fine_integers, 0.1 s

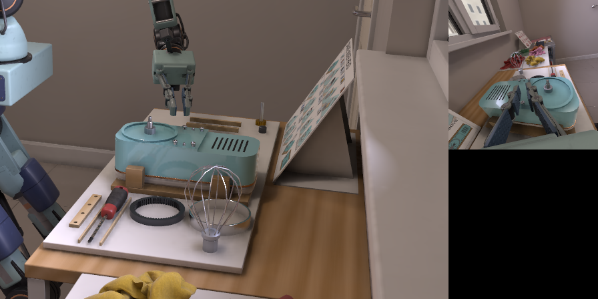R 449 -29 892, 26 -91 -32, -96 -28 0, 17. Base. Camera 685 -1514 1366, -8 93 -35, 99 11 6
44859,-2920,89156,16829,-12597,12074,1650,0,0,0

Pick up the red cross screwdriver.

44330,-4046,90516,15687,-14348,10375,1652,1,4,1
